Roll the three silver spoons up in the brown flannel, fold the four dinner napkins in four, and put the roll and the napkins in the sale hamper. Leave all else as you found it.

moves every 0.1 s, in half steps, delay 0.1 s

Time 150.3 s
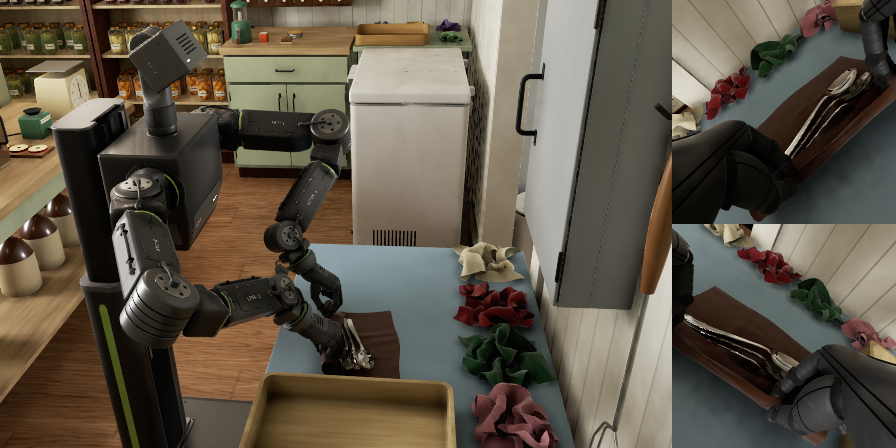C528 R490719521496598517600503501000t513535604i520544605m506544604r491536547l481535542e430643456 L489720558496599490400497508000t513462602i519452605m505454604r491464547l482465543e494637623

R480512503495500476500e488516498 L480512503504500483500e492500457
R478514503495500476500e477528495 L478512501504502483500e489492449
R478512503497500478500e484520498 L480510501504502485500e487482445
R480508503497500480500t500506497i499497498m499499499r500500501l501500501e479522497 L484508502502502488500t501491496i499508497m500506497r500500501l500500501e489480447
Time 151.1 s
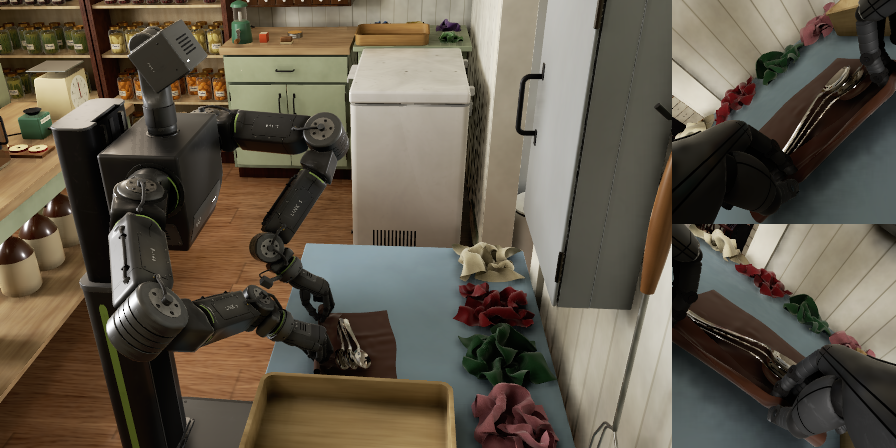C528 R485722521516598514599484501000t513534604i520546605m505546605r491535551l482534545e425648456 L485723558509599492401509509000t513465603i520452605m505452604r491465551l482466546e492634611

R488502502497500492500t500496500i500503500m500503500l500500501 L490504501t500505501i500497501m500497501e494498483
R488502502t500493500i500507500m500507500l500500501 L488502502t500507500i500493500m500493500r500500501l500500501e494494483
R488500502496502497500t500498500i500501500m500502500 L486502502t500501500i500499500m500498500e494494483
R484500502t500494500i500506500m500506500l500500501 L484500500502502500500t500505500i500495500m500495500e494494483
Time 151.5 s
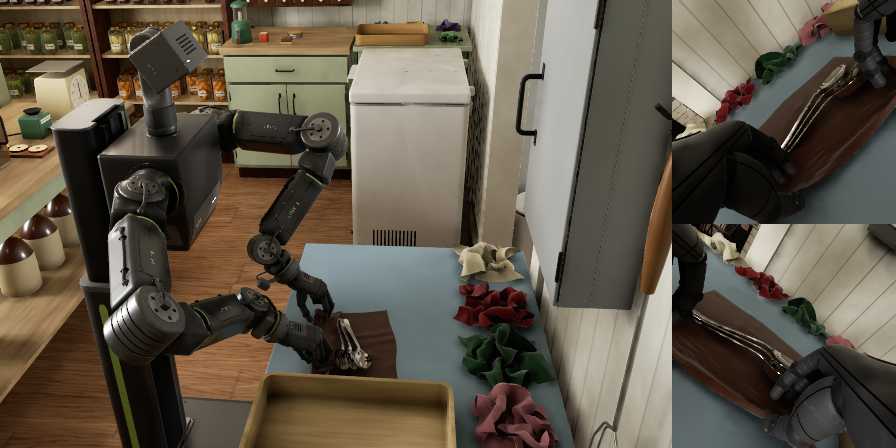C528 R484723521520597512598480502015t512526604i520553605m505553605r492533555l482533548e424650455 L484724558509599493401510510018t513476605i520445606m505446606r491466555l482467549e491633608

R480498503t500498500i500502500m500502500 L480500501t500502500i500498500m500498500e493490481
R476498503496504501500t500496500i500505500m500504500 L474498501502502502500t500503500i500497500m500497500e491492479
R472498502496504503500i500502500m500502500l501500501 L470498502503502504500e491488479
R470498502496506503500t500497500i500503500m500503500 L468498502t500502500m500498500e494490483
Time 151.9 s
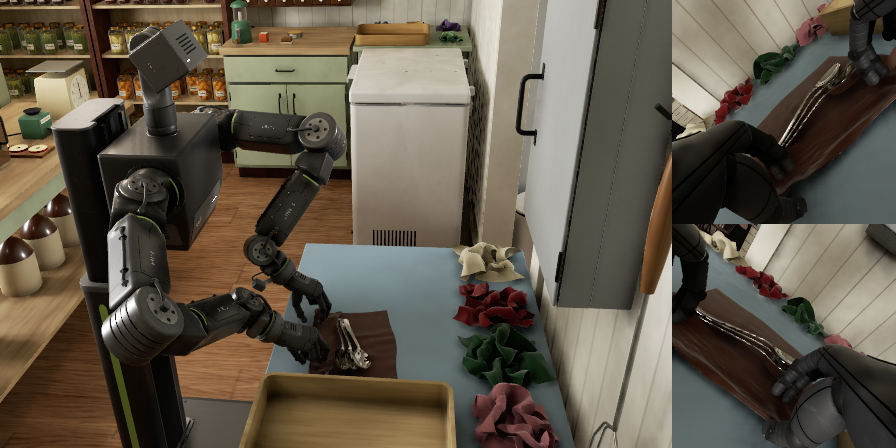C528 R482723522520597510598480501023t512521604i520558605m505558605r491533555l482533549e423650455 L481724557509599494401510511025t512479604i520441605m505441605r491466555l482467550e490632605

R468498502497504504500 L470498502503502506500t500502500i500499500
R472498504497504504500 L474498501503502506500i500499500
R480498503497504504500 L480496503503500506500
R490490501497502506500 L490488501501500508500e506498515
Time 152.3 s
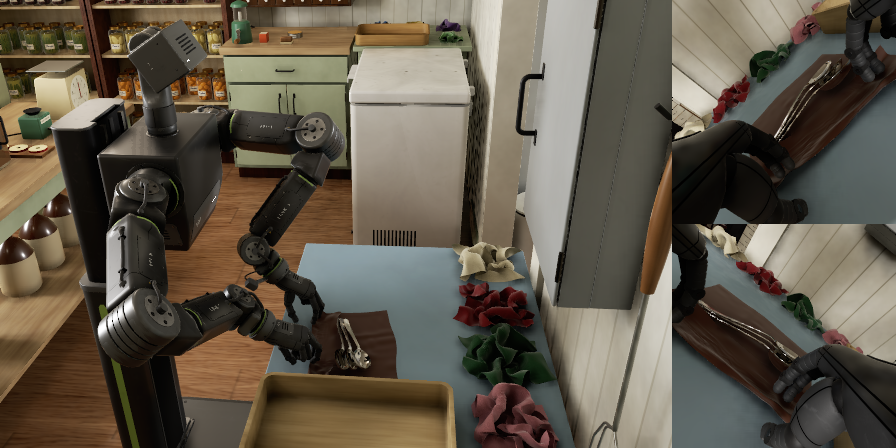C528 R477723521519598508598481499029t512519604i520560605m505560605r491533555l482533550e422650455 L477723558507600495401507512029t512482604i520440606m505440605r491466555l482467550e489631603

R500478502497502510500 L498478502501500508500e509492525
R512464500496500515500 L508466503501500508500e516490542
R518454500498500516500 L515456504501500508500e517486550
R524454499498500516500 L523456505501500506500e517488554
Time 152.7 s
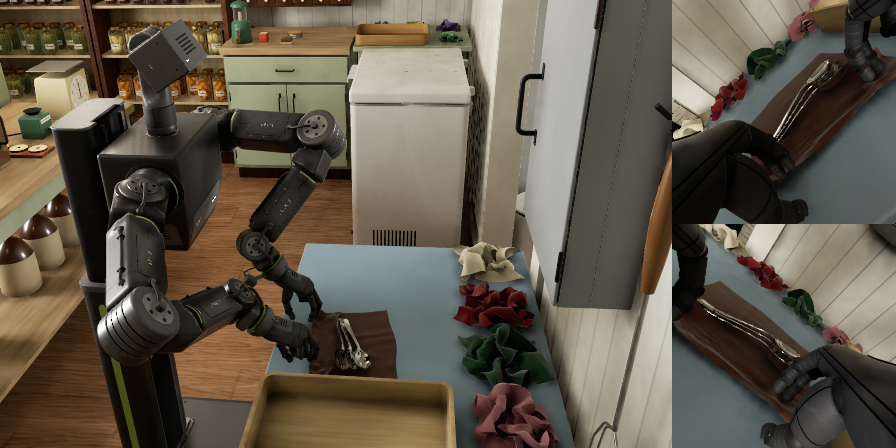C528 R476721521514599506599486498029t512519604i520560605m505561605r491533555l482533550e422649455 L476721558503600496401503512030t512482604i520440606m505440605r491466555l482467550e490630606

R528460498498500514500 L527460507e515494553
R536472497498500512500 L533474506500500502500e512492543
R544484496497500508500t501499500 L539486507e506486529
R554494495497500506500 L551496507500498502500e503480524
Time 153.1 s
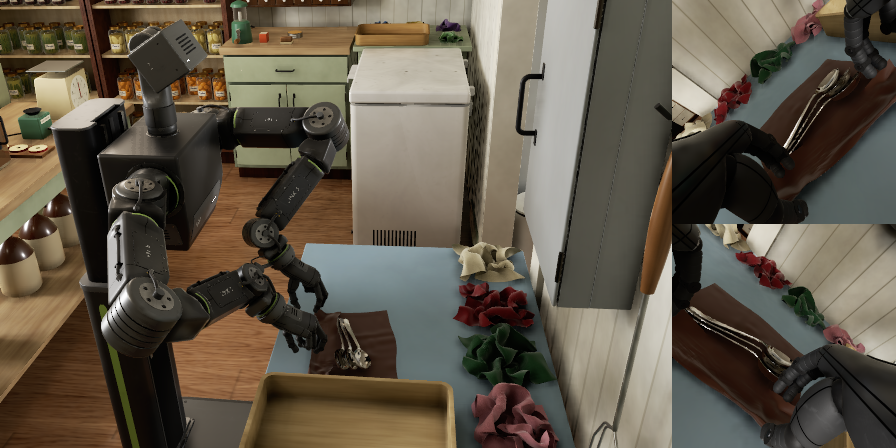C528 R480715521506600505600494498029t512519604i520560605m505561605r491533555l482533550e424645455 L480715558500600497401500512030t512482604i520440606m505440605r491466555l482467550e492629613

R565500491497500504500 L564500510
R575502490496498503500 L576502508500496500500
R585504489496498503500i500501500m500501500 L584504511502494498500i500499500m500499500
R591504486496498503500e557488523 L590506510502494498500e506496528
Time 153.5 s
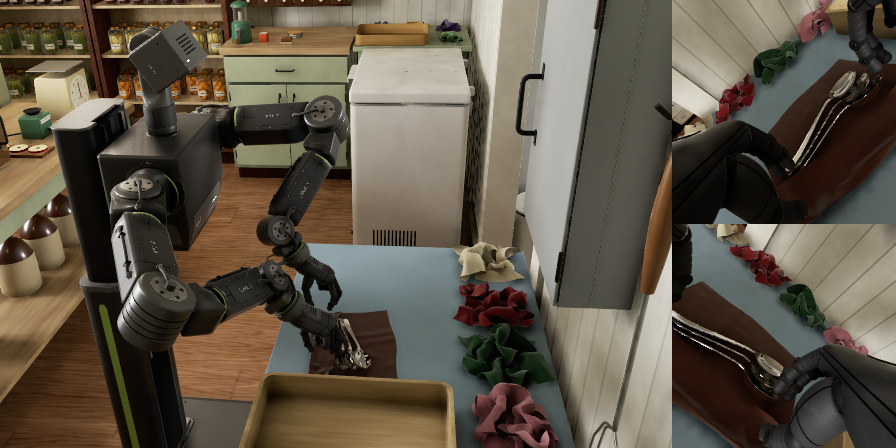C528 R490714519503600504600497498030t513518604i520560605m505561605r491533555l482533550e430643457 L489715559499600497401499511030t512482604i520440606m505440605r491466555l482467550e493626618

R595504486496500503500 L594506510502494498500
R595504486496500503500 L594506508502494498500e506516529
R593504486t500499500 L592506510502494500500t500501500e509532535
R585504489496498501500 L586506511502494500500e508542533
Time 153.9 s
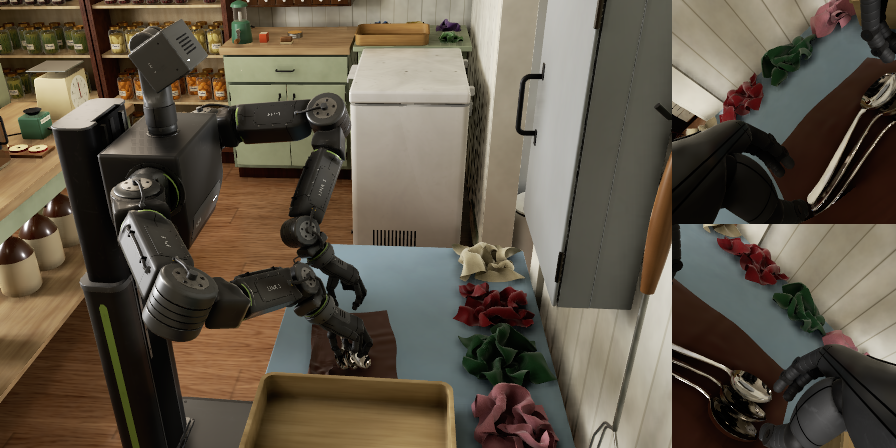C528 R504716517501600502600499499031t513518604i520561605m505561605r491533555l482533550e438642460 L503716560500600498400500508031t512482604i520439606m505439605r491466555l482467550e494626622

R577502490 L580506510502494498500e506542531
R565504491 L566506510502494498500
R551502491 L553504507
R534500496 L533502504
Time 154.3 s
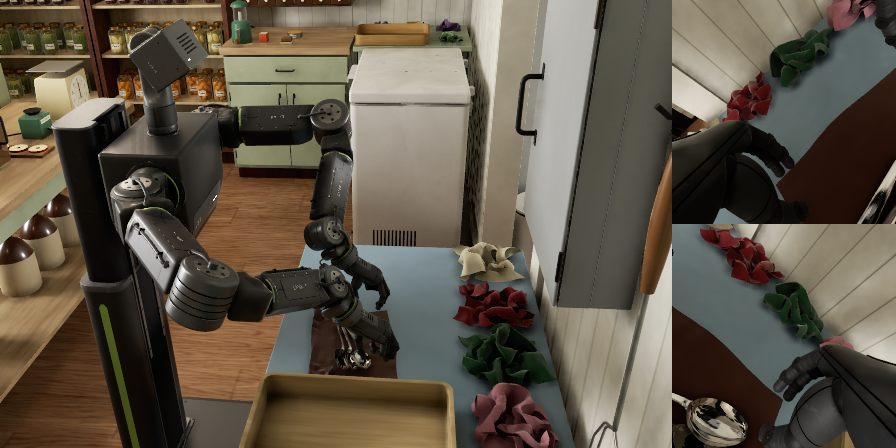C528 R516717515500600500600500500031t513517604i520561605m505561605r491533555l482533550e446641464 L515717561500600500400500505031t512483604i520439606m505439605r491466555l482467550e495632627

L516500502
hold
hold
hold
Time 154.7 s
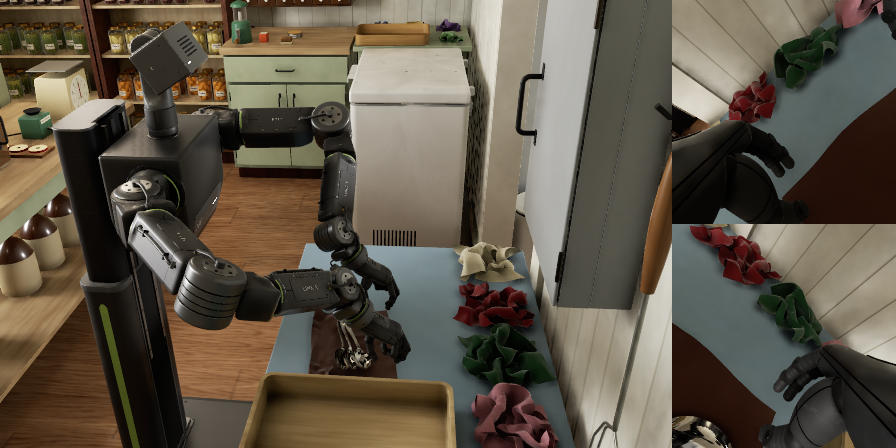C528 R521717514500600500600500500031t513517604i520561605m505561605r491533555l482533550e448642465 L520718562500600500400500504031t512483604i520439606m505439605r491466555l482467550e495634628

R488498500t500502500i500498500m500498500e498492500 L490500503t500498500i500502500m500502500
R476498499t500504500 L479500507t501495499i500503499m500503499
R460498499t500502500m500498500 L467500508500502500500t500498500i500503500m500502500
R449498499t500504500i500495500m500495500 L457500510500504500500t500498500i500502500m500501500
R441498498t500504500i500495500m500495500 L451500508t501492498i500504499m500504499r500500499l501500499
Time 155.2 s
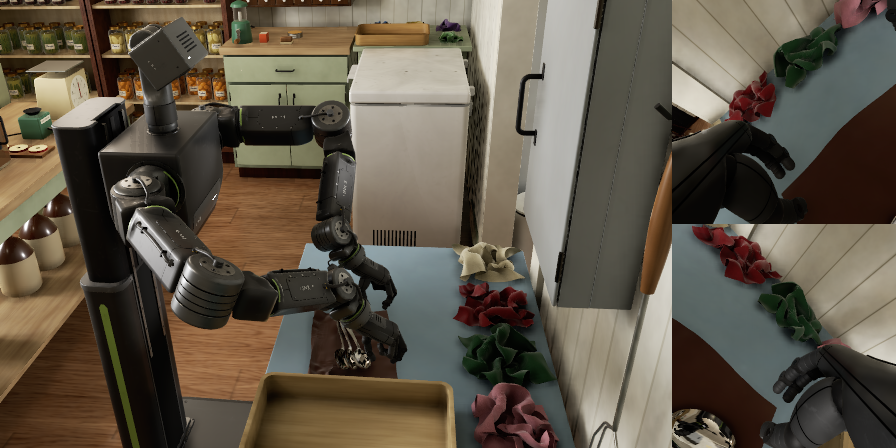C528 R518717514500600500600500500027t513520604i520560605m505560605r491533555l482533550e446641464 L518718562500600500400500504026t513480604i520441605m505441605r491466555l482467550e495633627

R437498498498502502500i500495500m500495500 L447500511500504500500t500497500i500504500m500505500r500500501l500500501
R433498499t500503500i500495500m500495500 L445502509500504500500t500497500i500504500
R431498499t500503500i500495500m500495500 L445502511500504500500m500504500r500500501l500500501e500498502
R433498499t500503500i500495500m500495500 L447502511t500498501i500504500m500505500
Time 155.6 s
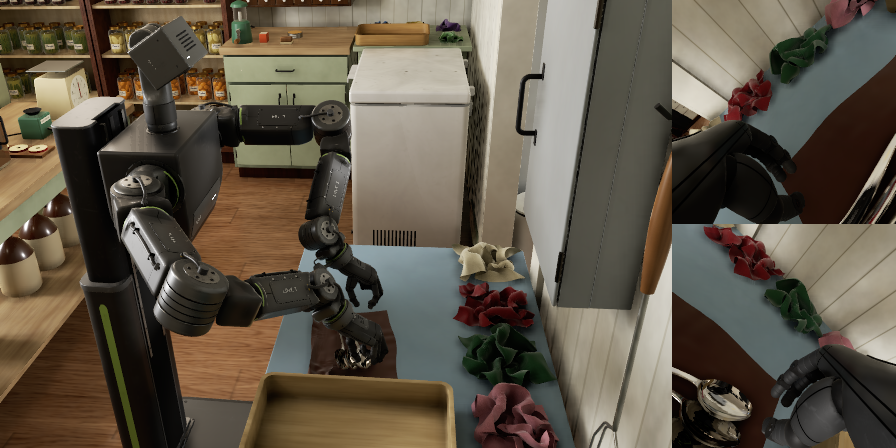C528 R509717513500600500600500499017t513524604i520554605m505554605r491533555l482533550e440641461 L510718563501600500400501506018t513476604i520445605m505445605r491466556l482467550e495633628

R437500498500500500500t500503500i500495500m500495500 L449502511500504500500t500497500i500504500m500505500
R443498499t499504500i500496500 L455502508t500497500i500505500m500504500
R452500500t499504500 L459504507500504502500t500496500i500505500m500504500
R460504501t500504500 L467508506t500496500
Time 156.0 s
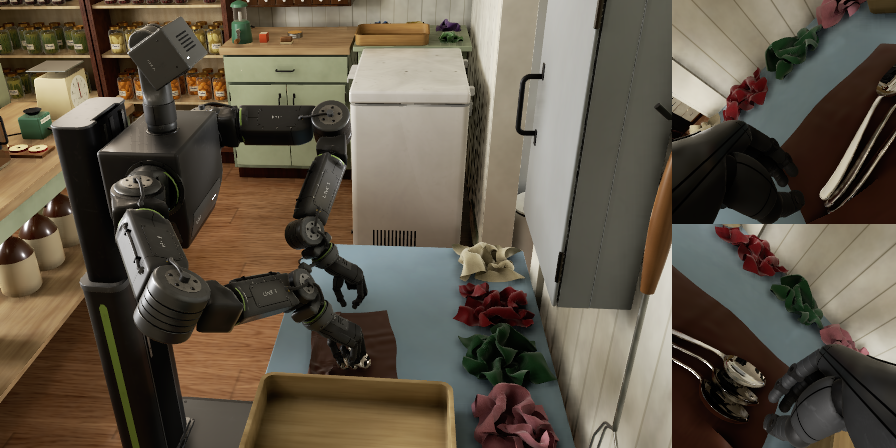C528 R500717513500600500600500499008t513527604i520548606m505548606r491533555l482533550e434642458 L503718565501600500400501508011t513473604i520450605m505451605r491466556l482467550e495633628

R466510500t500502499i499498499m500498499 L471512506t500496500
R470520502t501507498i499496499m500495498r500500499l500500499 L474518503500502500500t500497499i500502499m500502499
R472528502t500501500i500499500m500499500r500501500l500500501e496506499 L476522503t501491497i499505498m500505498r500500498l500500498
R476534501t501506499i500498499m500498499r500500499l500500499 L480526503500502500500t500499500i500501500m500501500r500500499l501500500e498516486
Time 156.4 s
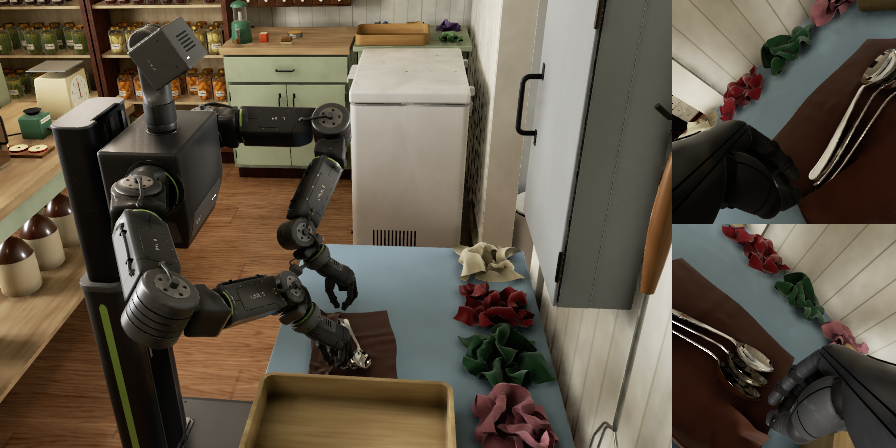C528 R494718513500600500600500499001t513532604i520545605m505545605r491533555l482533550e430643457 L498720565500600500400500509003t513469604i520454605m505453605r491466556l482467550e495635628

R478538501t501510497i499496498m500496498r500500498l500500498 L482528504500502500500t500495499i499502500m500502500r500500499l501500499
R484534502t500499501i500502501m500502501r500500501l500500501 L486526504t501491496i499504498m499503498r500500498l501500498
R486528502r500500501l500500501 L488520504500502500500t499502501i500498501m500498501r500500501l500500501
R492518501 L492512503l500500501
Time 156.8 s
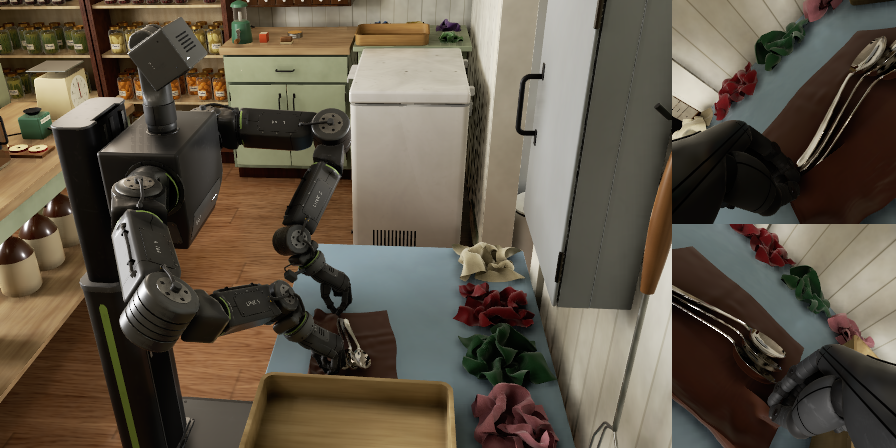C528 R491724512500600500600500499000t513536603i520544605m505543604r492534554l482533548e430645457 L495724565500600500401500511000t513464603i519456604m505456604r492466554l482467549e495638626

Ri500501500 L496506503
R496504503 Lt500502501
hold
Rt500499500
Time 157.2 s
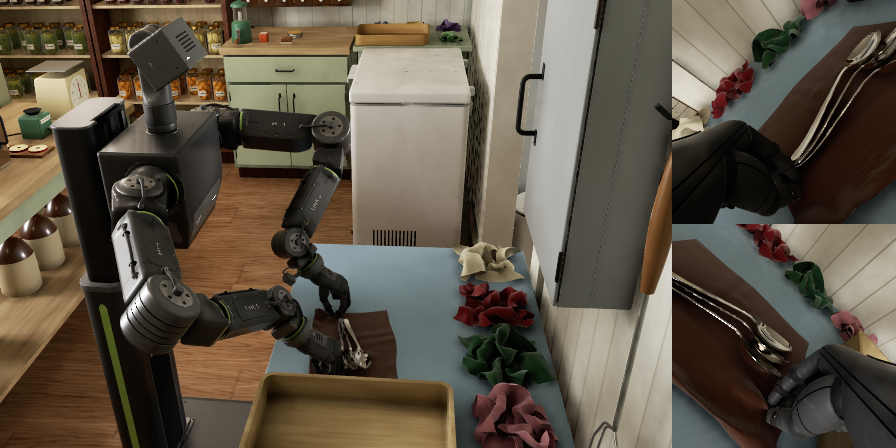C528 R490726512500600500600500499001t513533604i520546605m505546605r492534555l482533550e430646457 L495726565500600500401500511001t512468604i520454606m505454605r492466556l482467550e495639626

hold
hold
R494498503 L494500501
R490498501 L488500502
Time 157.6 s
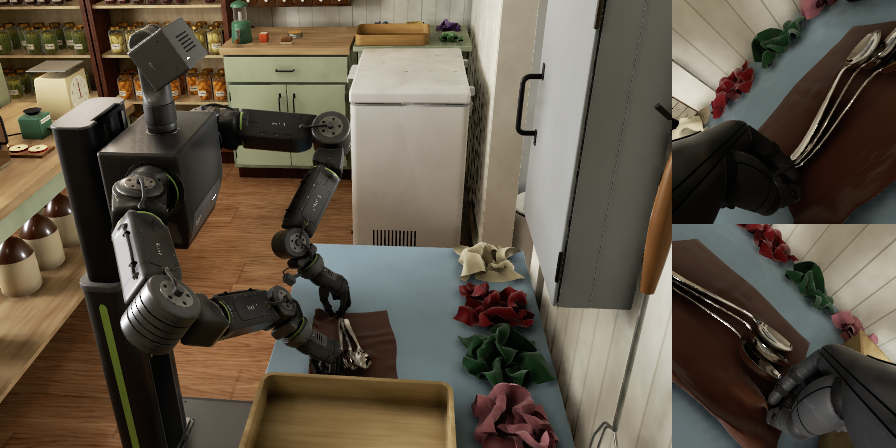C528 R490726513500600500600500499002t513532604i520547605m505546605r492534555l482533550e430646457 L495726565500600500401500511002t512468605i520454606m505454605r492466556l482467550e495639626

R484498502 L480500501
R480498501 L476498501
R476498501 L472500500500502500500
R474498501 L470500500
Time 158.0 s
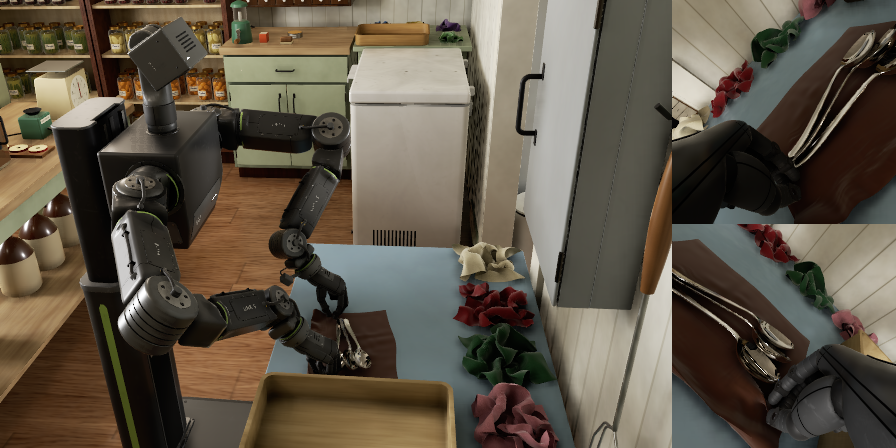C528 R488726513500600500600500499002t513532604i520547605m505546605r492534555l482533550e429646457 L493726565500600500401500511002t512468605i520454606m505454605r492466556l482467550e494640625

R474500501 L470500500
R474500503 L472500502500502500500
R478500501 L476500501
R482498502 L480500501i501500499e498500488
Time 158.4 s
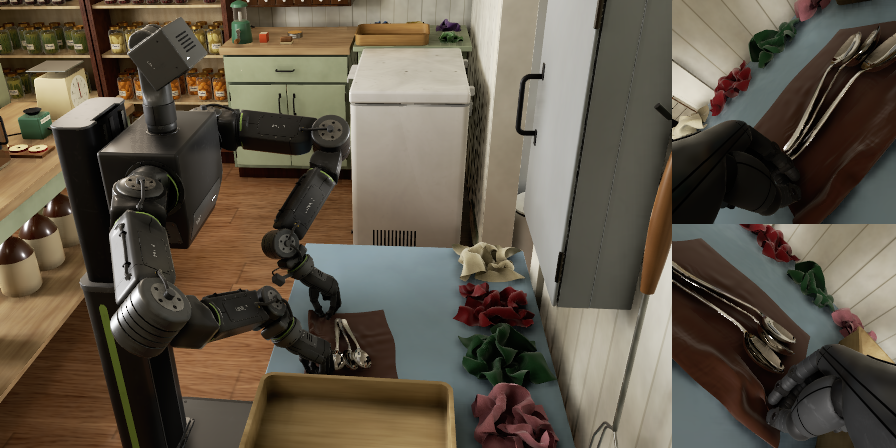C528 R485726513500600500600500499002t513532604i520547605m505546605r492534555l482533550e426646456 L488726565500600500401500512002t512468605i520453606m505454605r492466556l482467550e494641624

Lm500499500
L492500501
hold
hold
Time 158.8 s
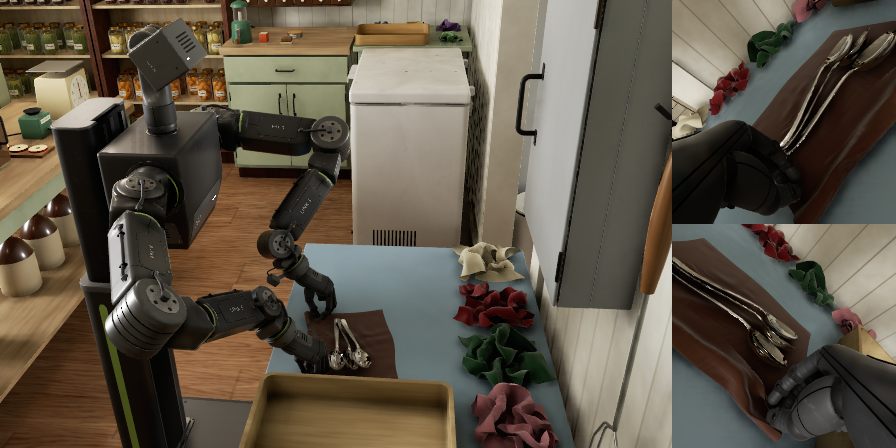C528 R483726513500600500600500499002t513532604i520547605m505546606r492534555l482533550e425646455 L486726565500600500401500513002t513468604i520454605m505453605r492466556l482467550e494641623

Li499500501
Lt500501500
hold
R494500501 L494498503
R492500501 L490498503
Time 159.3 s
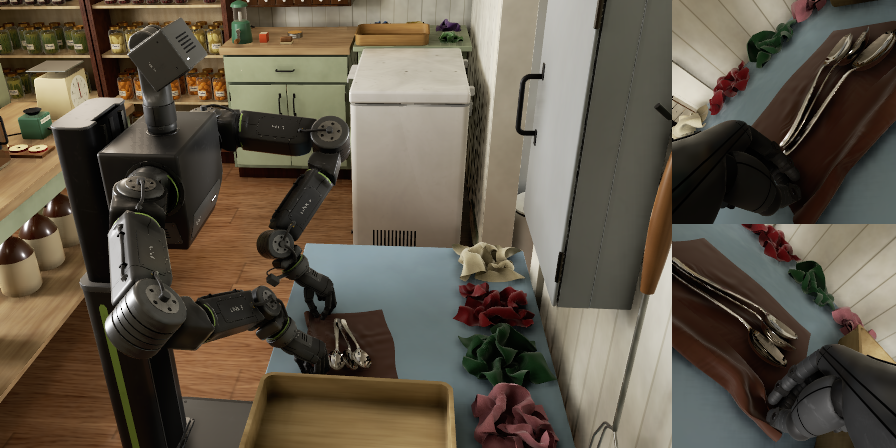C528 R483726513500600500600500499002t513532604i520547605m505546606r492534555l482533550e425646455 L486726565500600500401500513002t512468604i520454606m505453605r492466556l482467550e494641622

R486498502 L486498502m500501500e499496490
R484498502500502500500 L482498500e498490482
R480498503 L478498501e497486476
R478498503 L476498501e497486476
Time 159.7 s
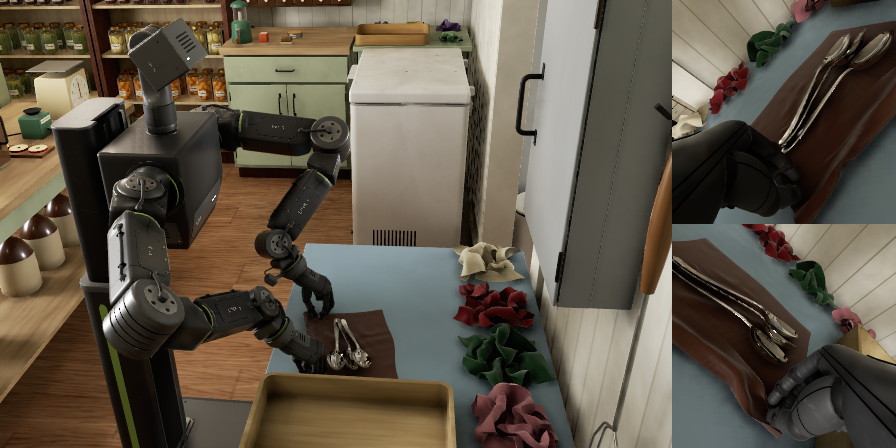C528 R481726513500600500600500499002t513532604i520547605m505546606r492534555l482533550e424646455 L484726565500600500401500513002t512468604i520453606m505453605r492466556l482467550e494640621

R478498503500502500500 L476498501e497482474
R478498503 L476498501e494484471
R478498503502502500500 L478498501500502500500e494484472
R478498503500504500500 L476498501e495484474
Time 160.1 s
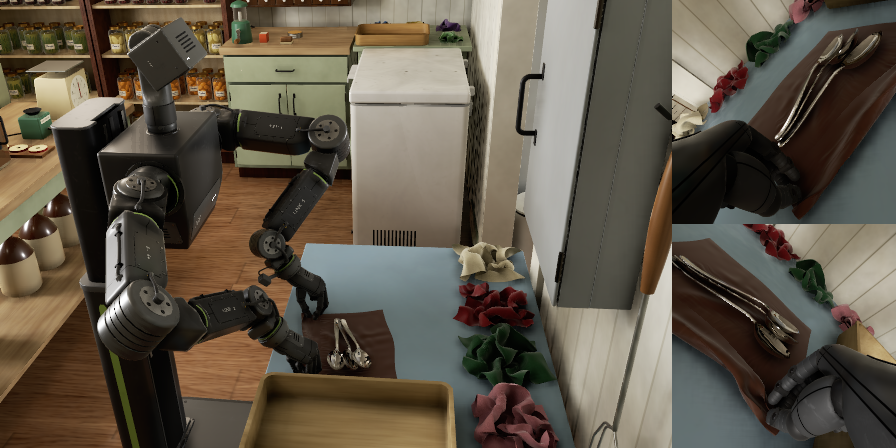C528 R478726513500600500600500498002t513532604i520547605m505546606r492534555l482533550e422646455 L481726565500600500401500513002t512468604i520453606m505454605r492466556l482467550e493638617

R478498503 L476498501e495486474
R476498503500504500500 L476496501500502500500e492486473
R476498503500504500500 L478498501e495488478
R478498503 L480498499e493492477
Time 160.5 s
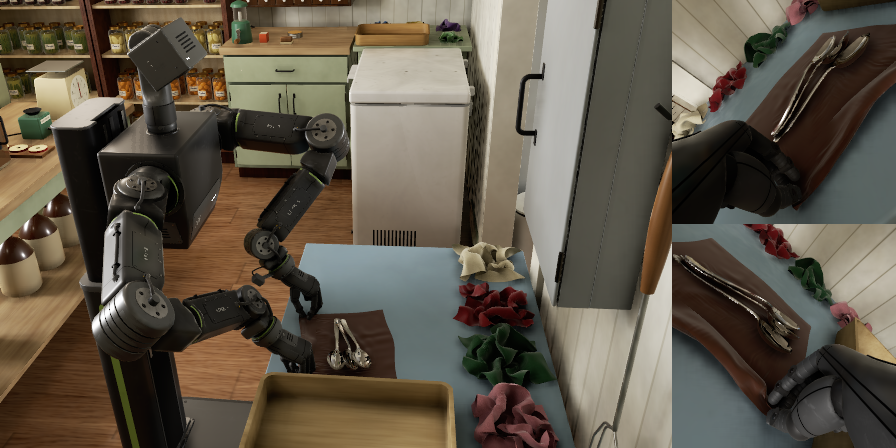C528 R475726513500600500600500496002t513532604i520547605m505546606r492534555l482533550e420647454 L478726565500600500401500513002t512468604i520453606m505454605r492466556l482467550e492636613

R482498502500504500500 L482498498500502500500e493492479
R486498502 L486498500e496494486
R490498501 L490498501e497494490
hold
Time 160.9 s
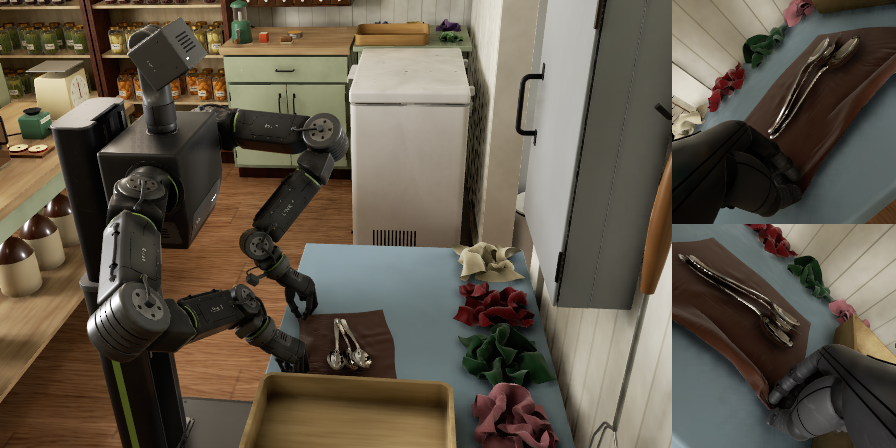C528 R472726513500600500600500494002t513532604i520547605m505546606r492534555l482533550e419647454 L475725564500600500401500515002t512468604i520453606m505454605r492466556l482467550e492634610

R496498503
hold
hold
R500494502t500498500i500502500m500502500 L498494500498500498500t500502500i500498500m500498500
R500490502t500497500i500503500m500503500 L500488500497500496500i500497500m500497500e494486489
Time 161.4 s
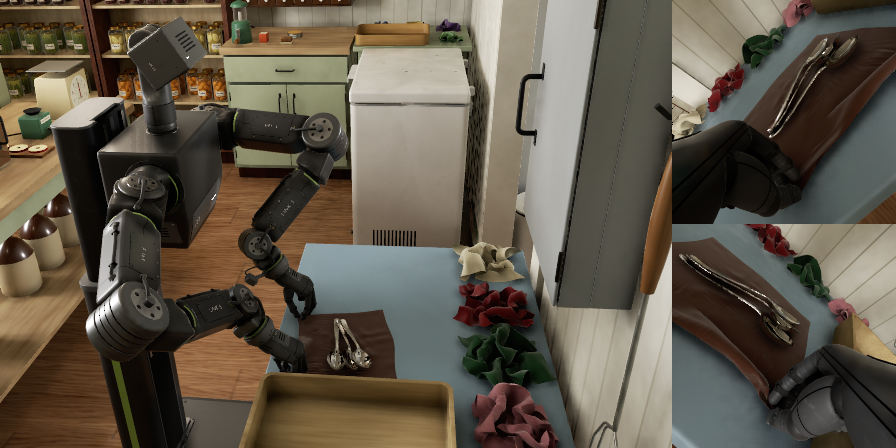C528 R472726513500600500600500494002t513532604i520547605m505547606r492534555l482533550e418646454 L474725564500600500401500515002t512468604i520453606m505454605r492466556l482467550e491634610

R502484502500498498500t500496500i500504500m500504500 L502484500497500494500t500503500i500496500m500496500e494474485
R504480501t500498500i500502500 L502480500499500492500i500498500e491466477
R506478503500496498500t500497500i500503500m500504500 L502480500t500504500i500497500m500496500e489472479
R506478503m500502500 L502482500499500494500t500502500m500498500e489472479
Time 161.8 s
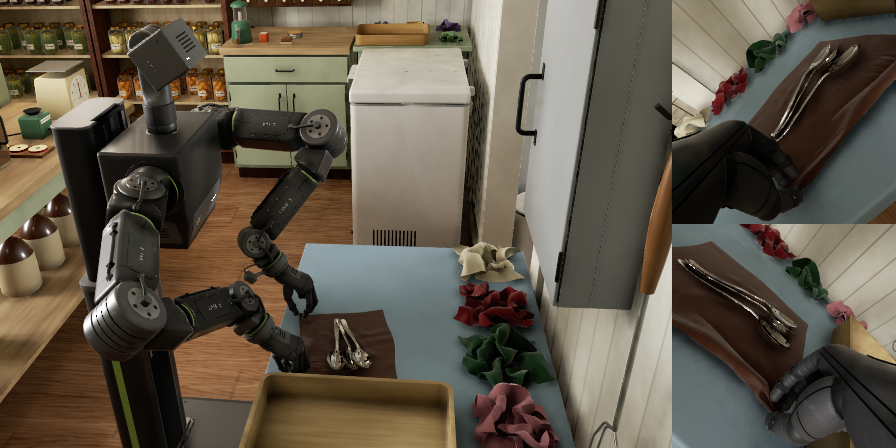C528 R472724513500600500600500495009t513528604i520550605m505550606r492534555l482533550e417646454 L475723564503600499401503515009t512471604i519450606m505450605r492466556l482467550e491631608

R511480505498496500500t500495500i500505500m500505500 L502486500499500494500t500504500i500496500m500496500
R513480504t500498500i500502500m500502500 L502490500499500494500t500502500i500498500m500498500
R517482506498498502500t500494500i500506500m500506500 L502492498t500504500i500496500m500496500e494488489
R521482509501498504500t500498500i500502500m500502500 L502494498499500496500t500502500i500498500m500498500e494490489
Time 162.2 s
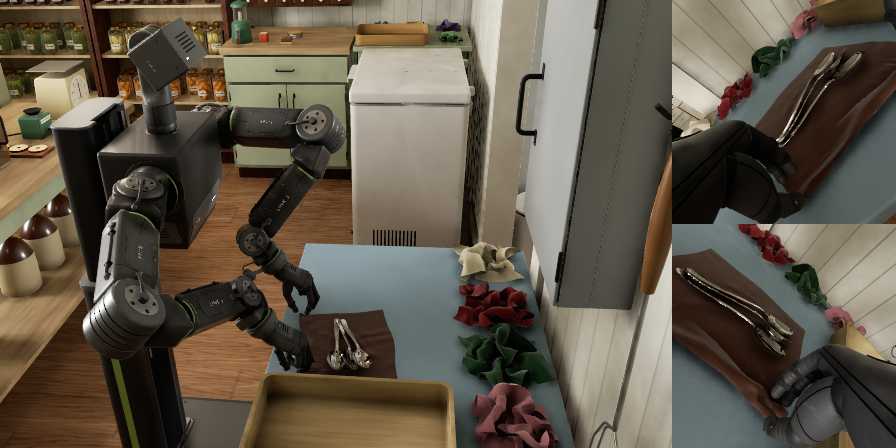C528 R474721513500600500600500496017t513525604i520554605m505555606r492534555l482533550e417645454 L476721564506600499401506515016t512475604i520447606m505446605r492466556l482467550e489627605

R526484511t500493500i500507500m500507500 L501494496499500496500t501504500i500496500m500496500e492488485
R532482512501496504500t500498500i500502500m500501500 L501496496499498496500t501502500i500498500m500498500e494490487
R534484514501496504500t500493500i500507500m500506500 L501496496499498496500t500504500i500496500m500497500e492494485
R536482515499496504500t500498500i500501500m500501500 L501496496499498496500t500502500i500498500e494490487
